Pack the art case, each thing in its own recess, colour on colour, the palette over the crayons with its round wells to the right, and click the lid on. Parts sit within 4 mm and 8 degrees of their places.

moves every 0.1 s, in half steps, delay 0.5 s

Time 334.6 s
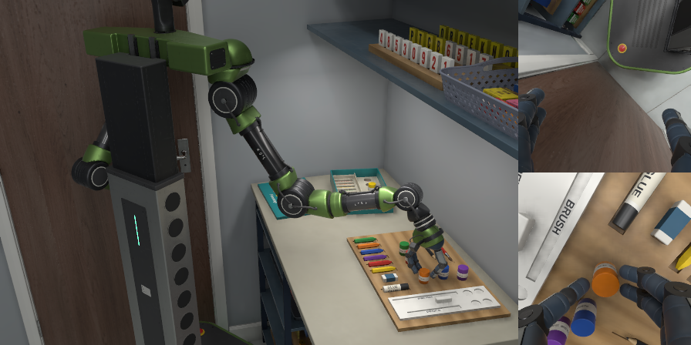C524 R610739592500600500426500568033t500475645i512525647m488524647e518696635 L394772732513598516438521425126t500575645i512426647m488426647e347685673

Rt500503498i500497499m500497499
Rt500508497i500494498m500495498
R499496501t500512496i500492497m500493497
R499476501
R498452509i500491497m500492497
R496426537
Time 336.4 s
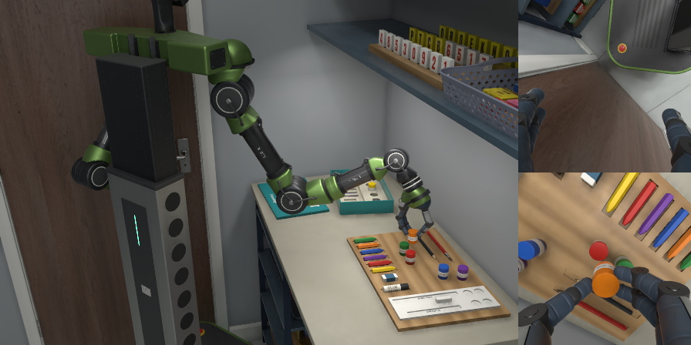C524 R608723627500600499424501565021t500480645i512518647m488518646e515699648 L394772732513598516438521425126t500575645i512426647m488426647e347685673

R484498688503490500500
R484498688501490501500
R484498688501490501500
R484498688500492500500
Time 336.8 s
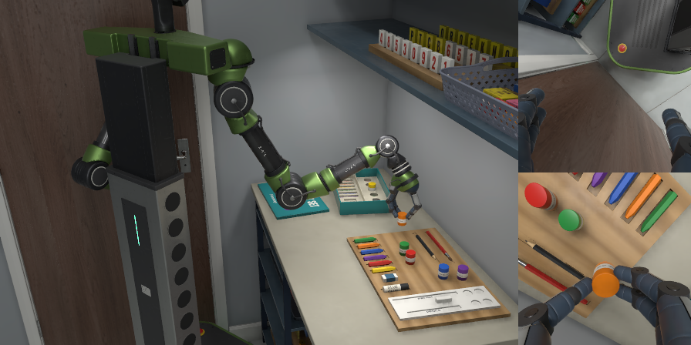C524 R607723655500600499422500562021t500480645i512518647m488518646e514700658 L394772732513598516438521425126t500575645i512426647m488426647e347685673

R483498689500492500500
R483498689500492500500
R484496688503492500500
R484498688503492500500
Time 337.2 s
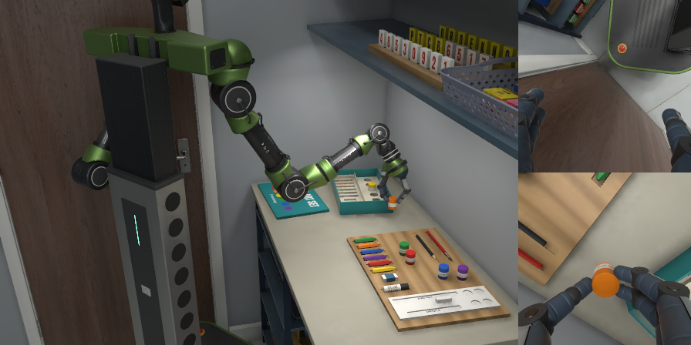C524 R605723684500600499419500558021t500480645i512518647m488518646e514698668 L394772732513598516438521425126t500575645i512426647m488426647e347685673

R486498686
R485500678501494499500
R486504662
R487510628501496499500
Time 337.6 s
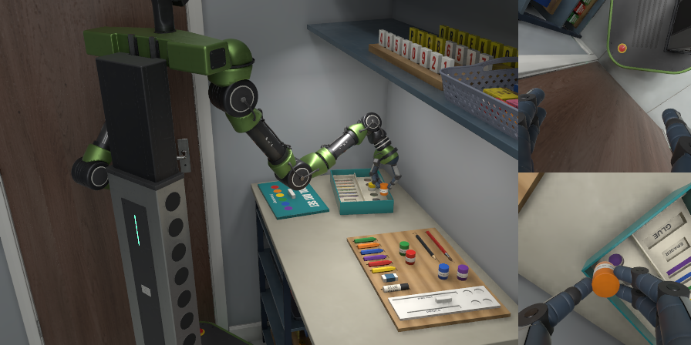C524 R603723713500600499416500554021t500480645i512518647m488518646e518693681 L394772732513598516438521425126t500575645i512426647m488426647e347685673

R489516590
R493514550
R496508523
hold
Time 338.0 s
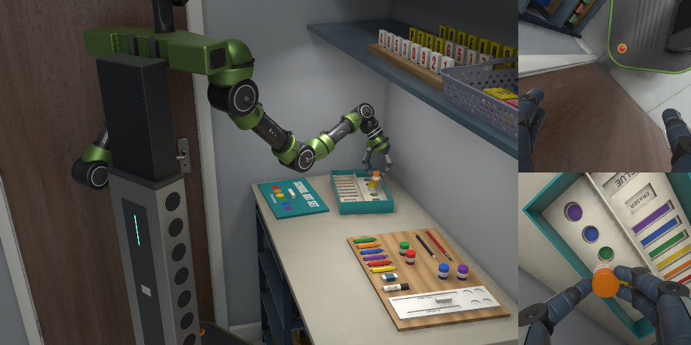C524 R602723741500600499414500551021t500480645i512518647m488518646e522683696 L394772732513598516438521424126t500575645i512426647m488426647e347685673

hold
hold
hold
hold
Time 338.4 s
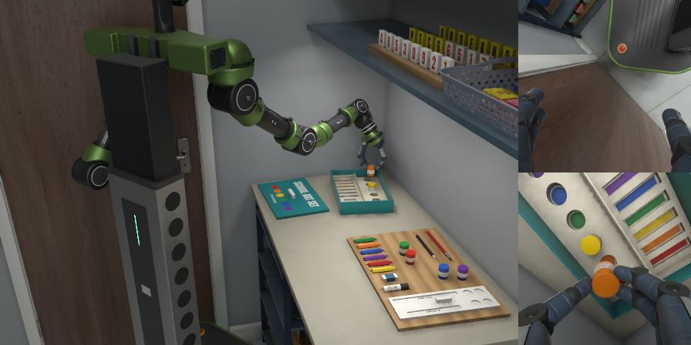C524 R600726758500600499413500550021t500480645i512518647m488518646e524673706 L394772732513598516438521424126t500575645i512426647m488426647e347685673

hold
R500498497
hold
R500498497
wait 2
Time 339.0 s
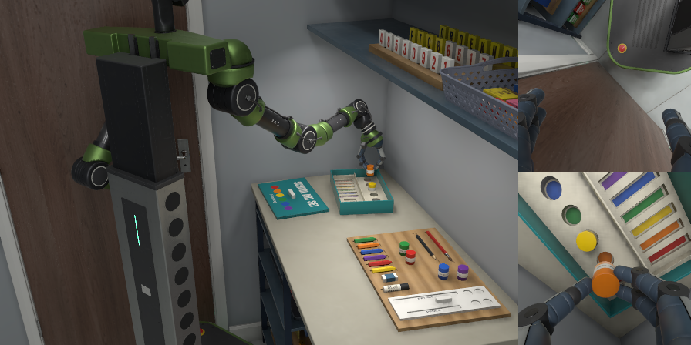C524 R600726759500600500413500550021t500480645i512518647m488518646e524673707 L394772732513598516438521424126t500575645i512426647m488426647e347685673

R496518496t500509497i500492497m500493498
R493536493500498500500t500508498
R491554492t500507498i500493498m500494499
R494554495
R496546496t500507498i500494498m500495498
R497532497t500506498m500495498
R497520494
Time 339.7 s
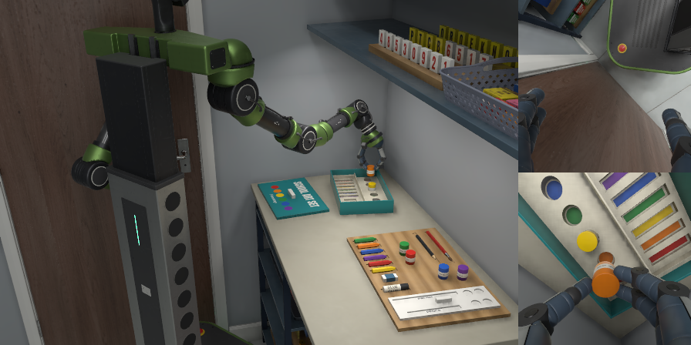C524 R600727759500600500413500550021t500480645i512518646m488518646e524673706 L394772732513598516438521424126t500575645i512426647m488426647e347685673

R495510493
R495506493
R497506494
R500510500
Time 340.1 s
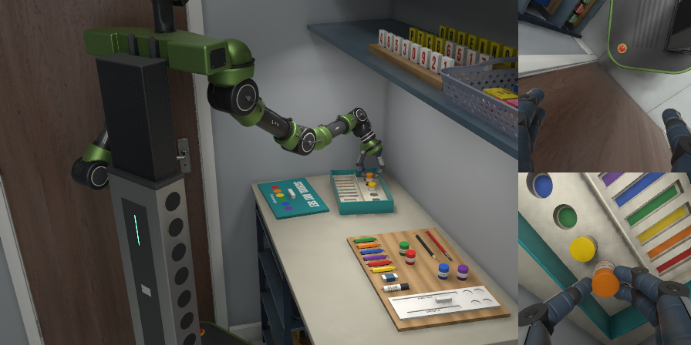C524 R599735758500600500413500549022t500480645i512518647m488518647e524674706 L394772732513598516438521424126t500575645i512426647m488426647e347685673

R503514506i500495499m500496499
R503518508
R502520507
R500518503
